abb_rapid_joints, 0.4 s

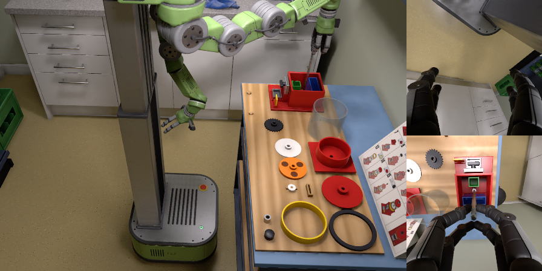R joints -36 65 17 21 46 -129 -8, 594 171 1118, 0 0 -100, 1 100 0, 4, tips 19 -10 147, 18 10 147, -18 5 146, -18 -5 145. L joints -2 -39 34 33 146 66 -153, -2 258 590, -44 24 -87, -80 -55 25, 126, tips 18 74 147, 18 -74 147, -18 -74 147, -18 74 147. Torso joints 810. Base. Camera 177 -1184 1939, -2 71 -70, 100 4 1
T_ROB_R: MoveAbsJ [-35.8,65.2,16.5,21.2,46.2,-129.0,-7.5], vmax, fine, tool0;
T_ROB_R: g_MoveTo 4.0;
T_ROB_R: Set_thumb [18.5,-10.2,146.6];
T_ROB_R: Set_index [18.4,9.7,146.9];
T_ROB_R: Set_middle [-18.4,4.9,145.6];
T_ROB_R: Set_ring [-18.4,-5.5,145.3];
T_ROB_L: MoveAbsJ [-1.9,-39.1,34.2,32.7,146.3,65.6,-152.7], vmax, fine, tool0;
T_ROB_L: g_MoveTo 126.1;
T_ROB_L: Set_thumb [18.4,74.0,146.6];
T_ROB_L: Set_index [18.4,-74.1,146.5];
T_ROB_L: Set_middle [-18.4,-74.1,146.5];
T_ROB_L: Set_ring [-18.4,74.1,146.5];
Set_torso [810.3];
Set_base [0.0,0.0,0.0];

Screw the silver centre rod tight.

T_ROB_R: MoveAbsJ [-35.1,57.9,33.8,9.2,44.2,-126.1,45.5], vmax, fine, tool0;
T_ROB_R: g_MoveTo 0.0;
T_ROB_R: Set_thumb [18.6,5.8,138.7];
T_ROB_R: Set_index [18.4,-14.4,134.8];
T_ROB_R: Set_middle [-18.4,-15.3,134.4];
T_ROB_R: Set_ring [-18.4,14.4,135.1];
T_ROB_L: MoveAbsJ [-1.8,-39.1,34.2,32.7,146.3,65.5,-152.8], vmax, fine, tool0;
